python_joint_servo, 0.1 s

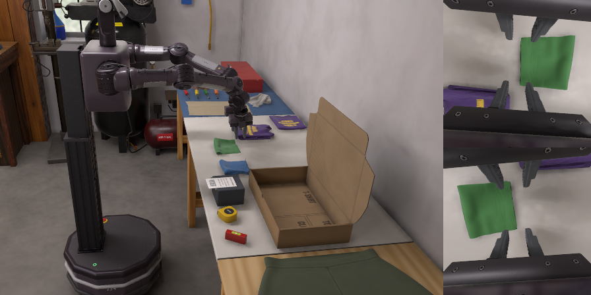R joints 93 -4 -127 36 -56 34 49, 668 -33 91, 8 17 -98, 100 3 8, 30. L joints 94 1 -124 41 -58 30 50, 667 61 92, 8 -16 -98, -100 -2 -8, 31. Torso joints 737. Base. Camera 273 -1819 902, 15 89 -43, 99 -15 4
right.servo_j([1.625, -0.066, -2.217, 0.628, -0.982, 0.597, 0.861])
right.gripper.move(0.030)
left.servo_j([1.639, 0.023, -2.165, 0.714, -1.007, 0.528, 0.870])
left.gripper.move(0.031)
torso.move(0.737)
base.move(0.000, 0.000, 0.000)

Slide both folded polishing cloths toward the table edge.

right.servo_j([1.642, -0.002, -2.190, 0.723, -1.007, 0.541, 0.862])
right.gripper.move(0.028)
left.servo_j([1.641, 0.010, -2.165, 0.731, -1.030, 0.514, 0.885])
left.gripper.move(0.024)
